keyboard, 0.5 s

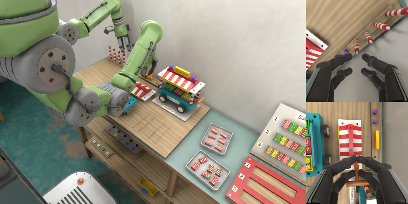R -16 578 812, -9 96 27, 64 -15 75, 0, tips 19 -7 146, 18 6 146, -18 9 147, -18 -11 147. L -133 586 1061, 21 98 1, -10 1 100, 20, tips 18 18 147, 18 -18 147, -18 -18 146, -18 18 147. Base. Camera 732, 3 69 72, 100 -4 0

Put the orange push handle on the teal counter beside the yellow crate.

R> a55 f9 s95 L> x1
